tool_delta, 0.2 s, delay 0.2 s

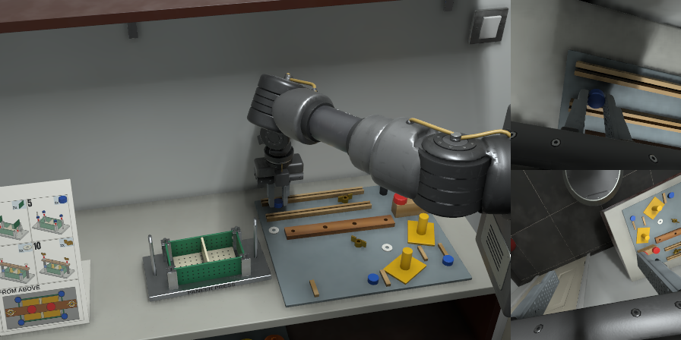R 604 615 1086, 0 100 0, -100 0 1, 110. L 47 1025 1281, 0 100 0, 98 0 19, 22. Base. Camera 1066, 0 59 81, 100 1 0

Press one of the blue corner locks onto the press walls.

R501500500 L471434477500500499478
